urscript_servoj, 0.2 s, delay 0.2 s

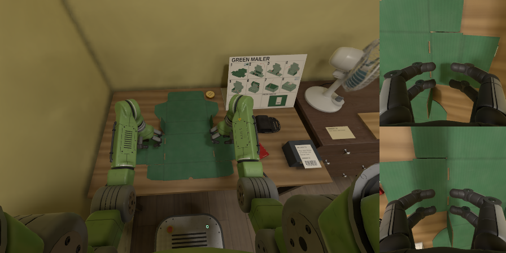R joints 3 -10 52 62 139 135 39, 485 -180 73, -4 16 -99, 0 99 16, 24, tips 18 -20 131, 18 20 130, -18 21 130, -18 -21 131. L joints 0 -13 58 57 142 131 45, 485 156 75, -4 -16 -99, 0 99 -16, 25, tips 18 21 131, 18 -20 131, -18 -20 130, -18 20 131. Torso joints 746. Base. Camera 102 -4 799, 55 -3 -84, -6 -100 0
servoj([0.0562, -0.1795, 0.9041, 1.0856, 2.4327, 2.3503, 0.6795]) # right
rq_move(206) # right
set_thumb([0.018, -0.020, 0.131]) # right
set_index([0.018, 0.020, 0.130]) # right
set_middle([-0.018, 0.021, 0.130]) # right
set_ring([-0.018, -0.021, 0.131]) # right
servoj([-0.0006, -0.2234, 1.0052, 1.0017, 2.4808, 2.2862, 0.7796]) # left
rq_move(205) # left
set_thumb([0.018, 0.021, 0.131]) # left
set_index([0.018, -0.020, 0.131]) # left
set_middle([-0.018, -0.020, 0.130]) # left
set_ring([-0.018, 0.020, 0.131]) # left
set_torso([0.746])
set_base([0.000, 0.000, 0.0000])

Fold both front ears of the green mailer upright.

servoj([0.0668, -0.4716, 0.9534, 1.3324, 2.3448, 2.4413, 0.6070]) # right
set_ring([-0.018, -0.020, 0.131]) # right
servoj([-0.0012, -0.5603, 1.1213, 1.2046, 2.4348, 2.3298, 0.7541]) # left
rq_move(204) # left
set_index([0.018, -0.020, 0.130]) # left
set_ring([-0.018, 0.021, 0.131]) # left
set_torso([0.749])
set_base([0.000, 0.000, 0.0001])
